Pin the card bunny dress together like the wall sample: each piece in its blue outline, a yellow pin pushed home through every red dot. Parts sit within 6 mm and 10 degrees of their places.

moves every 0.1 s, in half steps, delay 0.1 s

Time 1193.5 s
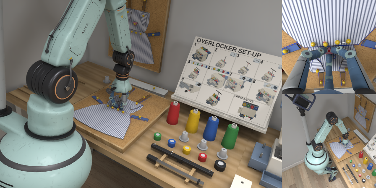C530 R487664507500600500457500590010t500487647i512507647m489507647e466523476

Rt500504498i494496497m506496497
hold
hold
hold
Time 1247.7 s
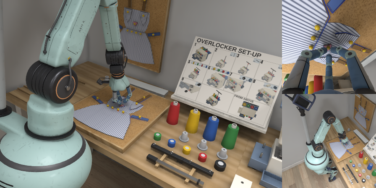C530 R487660512515597518550477583009t500488647i511506647m489506647e461519472

Rt500505500i495497500m505497500
Rt500505500i495497500m505497500
Rt500502499i498499499m501499499
Rt500505498i494496497m506496497
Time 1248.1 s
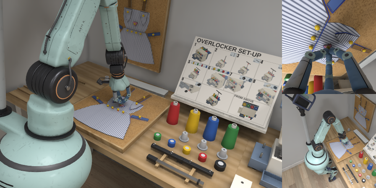C530 R487660512515597518550477583000t500493647i506504647m493504647e461519472

Rt500505497i493496496m507496496
hold
Rt500505498
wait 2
R502490501
R503480500497500500500
R503470500488500509500
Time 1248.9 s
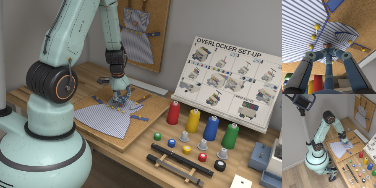C530 R488658512515597518550477583000t500493647i506504647m493504647e460517470

R500466503481500518500
R498472506477500523500
R499480504477498520500
R500488503486500512500t500504498m506497497
